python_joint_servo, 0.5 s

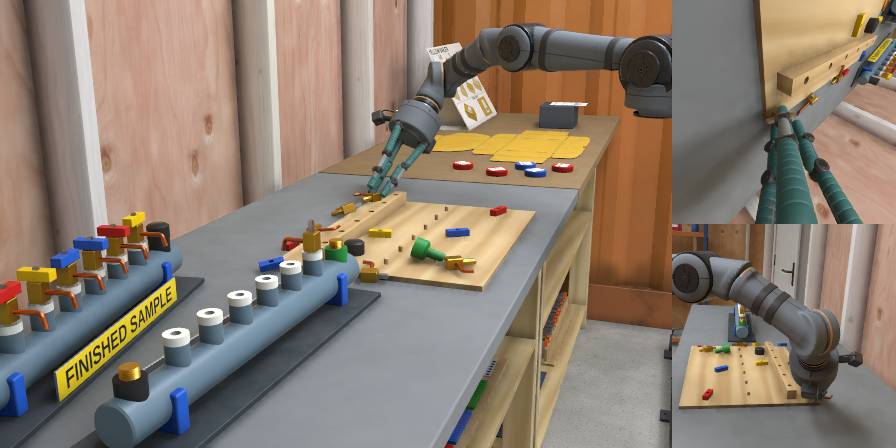R joints 14 14 78 39 20 91 69, 740 -88 37, 27 67 -69, -67 65 36, 22. Torso joints 732. Base. Camera 178 1396 397, 39 -88 -27, -92 -40 -2
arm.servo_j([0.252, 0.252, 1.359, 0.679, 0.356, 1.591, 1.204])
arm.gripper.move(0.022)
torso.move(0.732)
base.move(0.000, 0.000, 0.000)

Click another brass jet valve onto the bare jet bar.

arm.servo_j([0.233, 0.273, 1.311, 0.724, 0.349, 1.589, 1.204])
arm.gripper.move(0.000)
